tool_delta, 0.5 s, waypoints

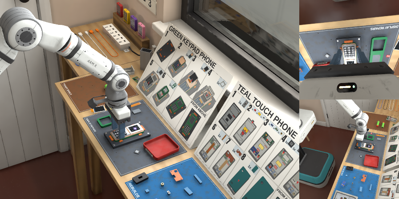R -101 1092 1260, -1 100 -1, -47 0 89, 48. Camera 1133, 1 60 80, 100 -1 0

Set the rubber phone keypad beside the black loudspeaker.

R501501507500500500485
